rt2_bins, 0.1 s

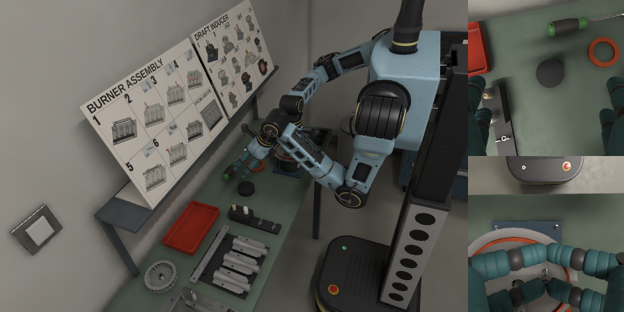R 344 6 97, -8 0 -100, 1 100 0, 0, tips 19 -5 108, 19 6 108, -19 8 109, -19 -9 108. L 447 186 185, 48 -12 -87, -25 -97 0, 112, tips 19 66 131, 19 -66 131, -19 -66 131, -19 66 132. Base. Camera 49 920 876, 42 -66 -62, -89 -44 -13

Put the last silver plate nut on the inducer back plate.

0 128 128 127 128 128 129 254 128 128 128 128 128 128 128 128 128 128 128 128 128 128 128 128 128 128 0 128 128 128 128 128 128 128 128 128 128 128 128 128 128 128
